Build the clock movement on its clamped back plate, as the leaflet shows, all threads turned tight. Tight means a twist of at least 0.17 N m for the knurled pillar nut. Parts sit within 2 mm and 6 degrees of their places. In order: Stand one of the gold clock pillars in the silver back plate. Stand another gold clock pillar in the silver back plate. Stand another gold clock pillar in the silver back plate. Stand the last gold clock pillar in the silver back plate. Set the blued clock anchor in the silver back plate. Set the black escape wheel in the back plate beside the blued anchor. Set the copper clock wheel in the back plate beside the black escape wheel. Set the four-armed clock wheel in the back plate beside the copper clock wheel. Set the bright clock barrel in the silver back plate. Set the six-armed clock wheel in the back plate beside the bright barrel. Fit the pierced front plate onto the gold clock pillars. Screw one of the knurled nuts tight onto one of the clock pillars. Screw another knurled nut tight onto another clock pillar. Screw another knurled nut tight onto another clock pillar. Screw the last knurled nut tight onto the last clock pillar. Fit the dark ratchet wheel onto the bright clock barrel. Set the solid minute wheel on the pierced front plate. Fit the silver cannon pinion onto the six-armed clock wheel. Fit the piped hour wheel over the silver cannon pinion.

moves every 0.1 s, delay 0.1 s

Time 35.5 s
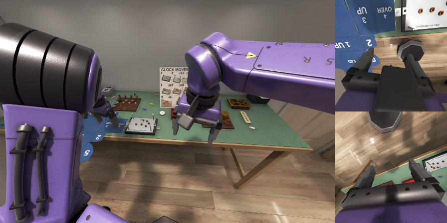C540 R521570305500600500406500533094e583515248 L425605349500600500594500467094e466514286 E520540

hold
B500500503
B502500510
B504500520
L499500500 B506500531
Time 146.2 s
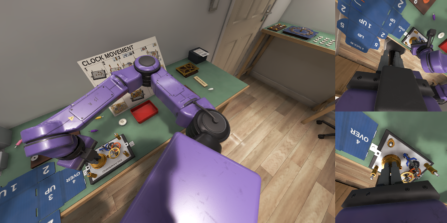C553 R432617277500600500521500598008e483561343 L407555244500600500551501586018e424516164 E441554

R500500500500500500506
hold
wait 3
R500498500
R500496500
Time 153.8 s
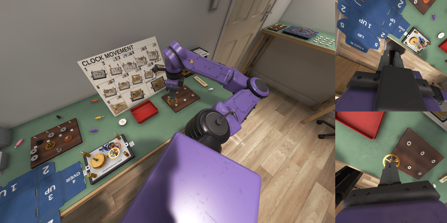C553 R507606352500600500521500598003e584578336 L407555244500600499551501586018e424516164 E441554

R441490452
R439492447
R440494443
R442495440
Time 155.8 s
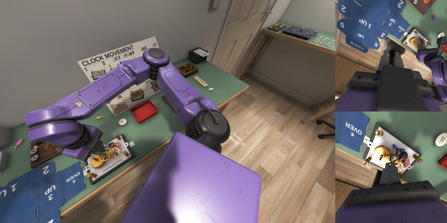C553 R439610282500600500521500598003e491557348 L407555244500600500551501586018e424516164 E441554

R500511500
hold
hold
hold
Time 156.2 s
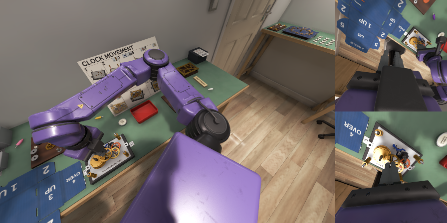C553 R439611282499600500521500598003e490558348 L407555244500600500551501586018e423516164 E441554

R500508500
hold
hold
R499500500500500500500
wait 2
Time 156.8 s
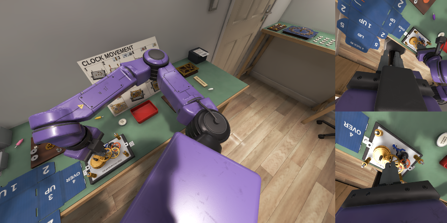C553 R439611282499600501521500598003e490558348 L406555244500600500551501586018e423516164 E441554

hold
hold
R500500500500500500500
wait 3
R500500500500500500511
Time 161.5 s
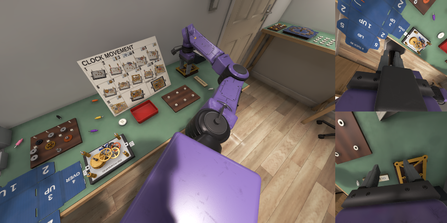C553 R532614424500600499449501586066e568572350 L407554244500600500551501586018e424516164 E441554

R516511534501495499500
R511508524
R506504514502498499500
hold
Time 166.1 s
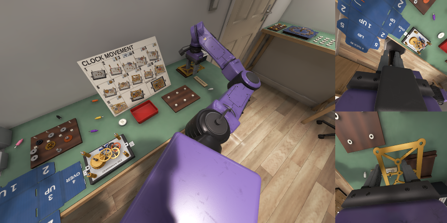C553 R540608409500600501443499582056e581576340 L407555244500600499551501586018e424516164 E441554

R470498422499499500500
R463498425
R456498428
R451498431
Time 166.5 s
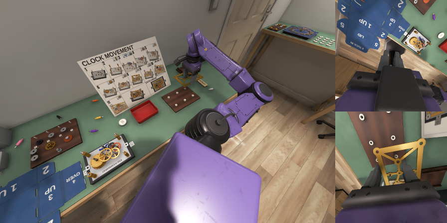C553 R531608384500600501443499582056e589581329 L407555244500600499551501586018e424516164 E441554

R446498435
R443498438
R440498441
R437498443
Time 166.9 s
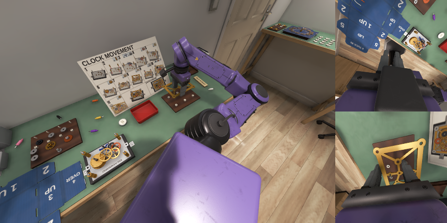C553 R517607365500600501443500582056e587583332 L407555244500600499551501586018e424516164 E441554

R436498444
R435497446
R435497446
R435497446
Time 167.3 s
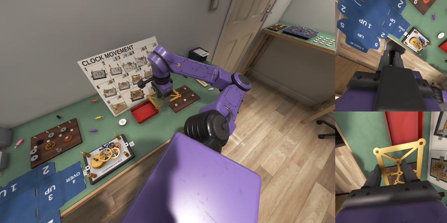C553 R494607344501600500442500582056e573579347 L407555244500600499551501586018e424516164 E441554

R436498445
R437498444499500501500
R438498442
R440498439499499501500
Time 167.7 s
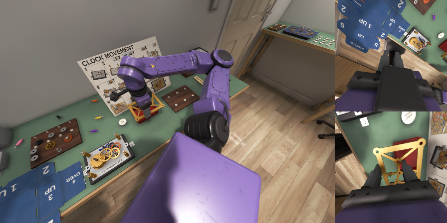C553 R472606326501600501442500582056e549560357 L407555244500600499551501586018e424516164 E441554

R443499436
R447499433e413477485
R452499431
R458499430
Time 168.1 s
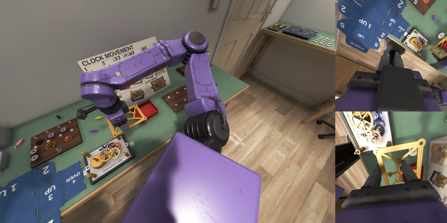C553 R456606309501600501442500581056e520546356 L407555244500600499551501586018e424516164 E441554

R466499434
R474501441
R481502453
R487503464
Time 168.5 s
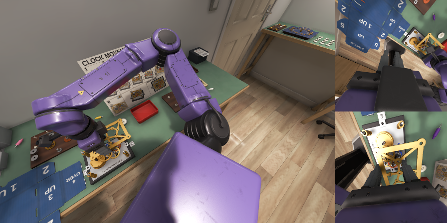C553 R441605285500600501442500581056e498543347 L407555244500600499551501586018e424516164 E441554

R493504477
R496504487
R499503494
R500502498
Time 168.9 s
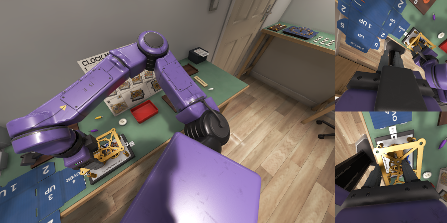C553 R438607276500600500442500581056e490543341 L407555244500600499551501586018e424516164 E441554

hold
hold
hold
hold
hold
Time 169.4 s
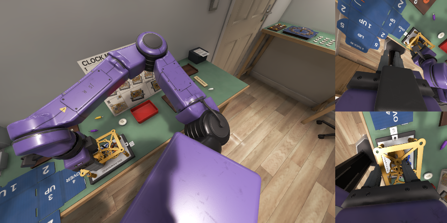C553 R438608275500600500442500581056e489543341 L407555244500600499551501586018e424516164 E441554

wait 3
R500501499
R500502499
R500504500
R500505500
R501505500
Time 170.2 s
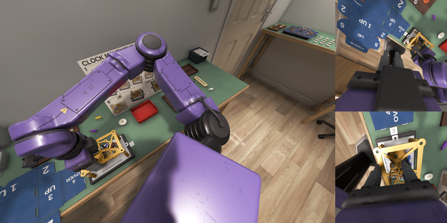C553 R438609275500600500442500581056e489544341 L407555244500600500551501586018e424516164 E441554

R501505500
R501505500
R500506500
R500506500
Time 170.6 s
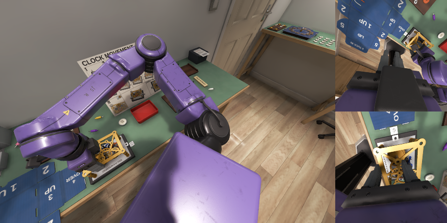C553 R438611275500600500442500581056e488545341 L407555244500600500551501586018e424516164 E441554

R500506500
R500506500
R500506500
R500506500
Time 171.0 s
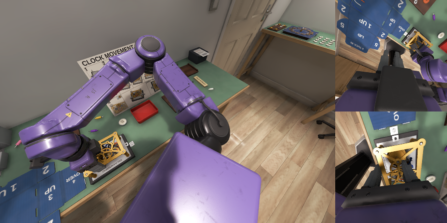C553 R438613275500600500442500581056e488546342 L407555244500600500551501586018e424516164 E441554

R500505500
R500505500
R500504500
hold
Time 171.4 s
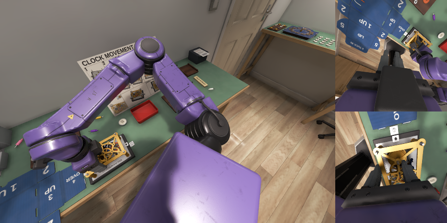C553 R438615275500600500442500581056e487546342 L407555244500600500551501586018e424516164 E441554

hold
hold
R500499500
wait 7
R500500500500500500510
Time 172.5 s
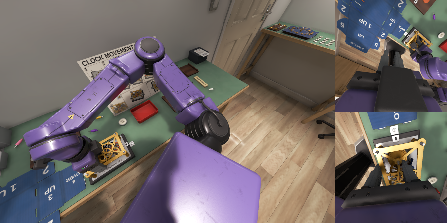C553 R438615275500600500442500581056e487547342 L407555244500600500551501586018e424516164 E441554

R500501500500500500506
hold
hold
hold
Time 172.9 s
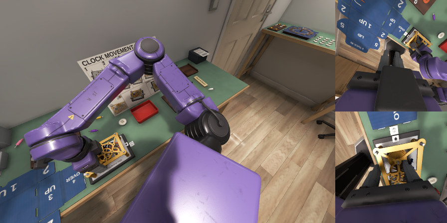C553 R438615275500600500442500581062e487547342 L407555244500600500551501586018e424516164 E441554

R501497499
R501494499
R500488500
R500482500
R501473501
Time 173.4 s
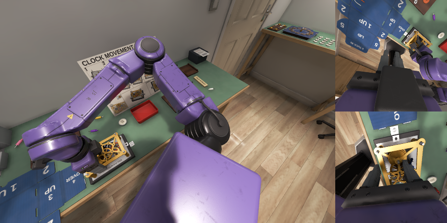C553 R438614275500600500442500581062e487546342 L407555244500600500551501586018e424516164 E441554

R503465500
R505456501
R506449501
R508442501
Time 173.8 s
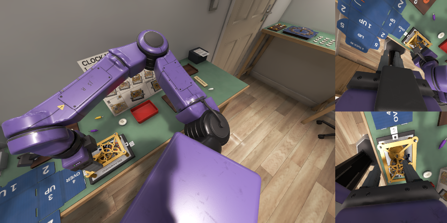C553 R439603275500600500442500581062e490541341 L407555244500600500551501586018e424516164 E441554

R511438501
R513435501
R514434501
R514436501
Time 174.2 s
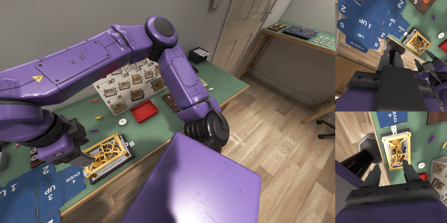C553 R442583276500600500442500581062e496533340 L407555244500600499551501586018e424516164 E441554

R513441501
R511450501
R509459501
R507471501
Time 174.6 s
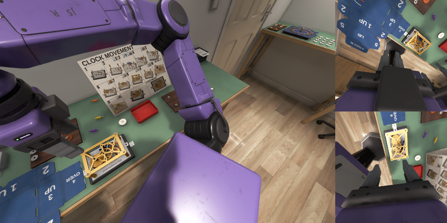C553 R445565276500600500442500581062e502524336 L407555244500600500551501586018e424516164 E441554

R504481501
hold
R501496500
R500499500
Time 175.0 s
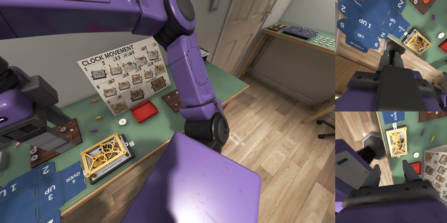C553 R448555276500600500442500581062e505521334 L407555244500600500551501586018e424516164 E441554

hold
hold
B500500499
B499500490
B497500473
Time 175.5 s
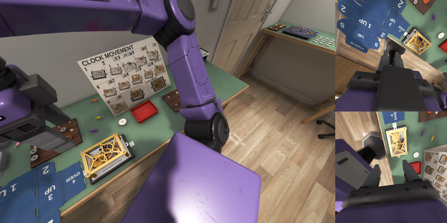C553 R448555276500600500442500581062e505521334 L407555244500600500551501586018e424516164 E441554

R501500501 L501500501 B495500455
B493500442
L502499503 B492500435
R502500501 B492500431
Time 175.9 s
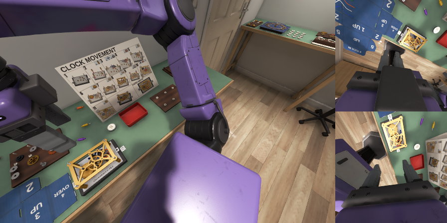C553 R448555276500600500442500581062e502521334 L407555245500600500551500586018e425516162 E441554

B492500434
B493500441
L500500499 B495500454
B497500470
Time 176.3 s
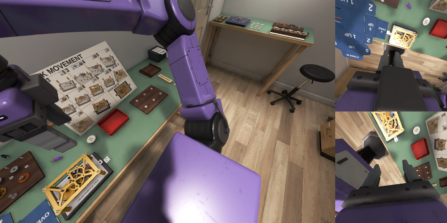C553 R448555277500600500442500581062e503521334 L407554245500600499551501586018e425516163 E441554

R498500499 B498500487
R498500498 L498500497
L499500497
hold
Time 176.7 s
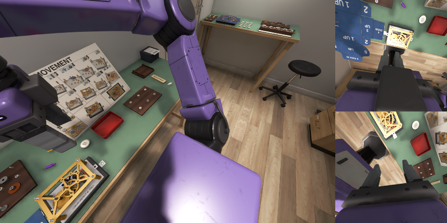C553 R448555276500600500442500581062e505521334 L407555244500600499551501586018e424516164 E441554

hold
hold
E506499
E523498
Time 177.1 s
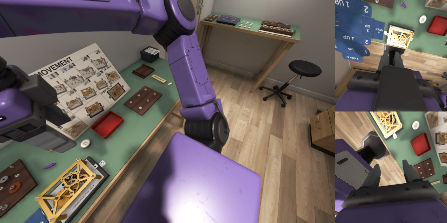C553 R448555276500600500442500581062e505521334 L407554244500600499551501586018e424516164 E441554

E551496
E583493
E612491
E637489
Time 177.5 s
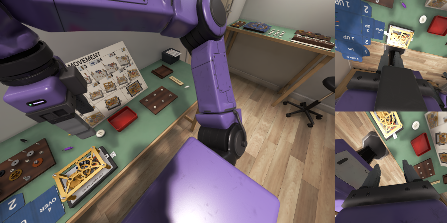C552 R459555287500600500462500592062e528521331 L412555265500600500569501572018e410516183 E454553

E654487
E663486
E664486
E656487
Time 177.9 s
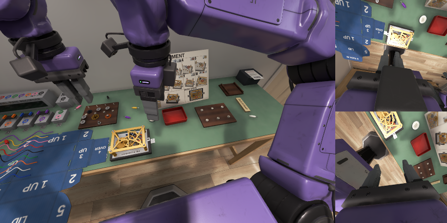C549 R501556302500600500525500597062e582522295 L450556313499600500599501516018e400517248 E491550

E639489
E615491
E585493
E552496
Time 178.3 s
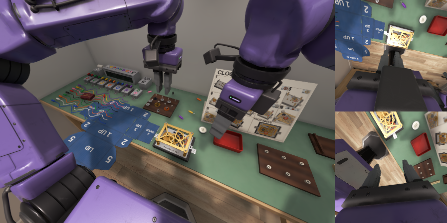C547 R537557293500600500571500571062e603523246 L499557328499600500593501464018e422518298 E522547

hold
hold
hold
hold
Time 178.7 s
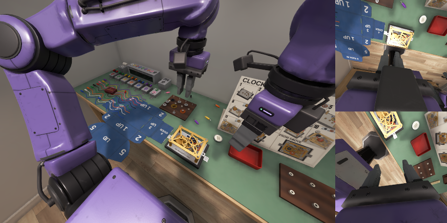C546 R548557285500600500582500557062e604523227 L516557327500600500585501448018e436518311 E532546

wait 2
R504500498500502500500 L501503503
R510500496500504500500 L502507507
R520500492500508500500 L504515514
R530500489500511500500 L506522521
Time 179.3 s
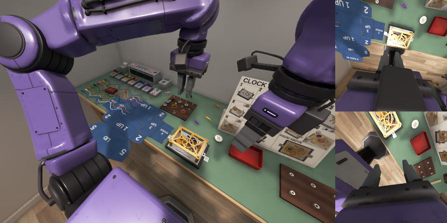C546 R549557285500600500584500555062e605524226 L517558328500600500585500448018e436519312 E532546

R542500484500516500500 L509532530
R553500480500520500500 L511539538e511519524
R563500476500525500500 L513547546e514524527
R569500474500527500500 L514552550500500500514e517527528
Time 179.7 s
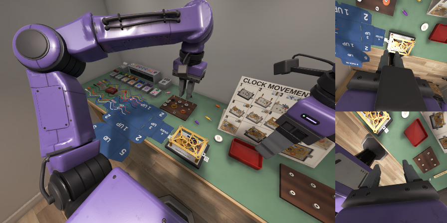C546 R561557280500600500591500541062e611526217 L519567337499600500585501448018e438523317 E532546

R569500474500527500500 L515556553e520528527
R564500475499525499500 L515557554e522529525
R555500478499522499500 L515557554501500499500e524531524
R545500482499518499500 L515557555e526532522
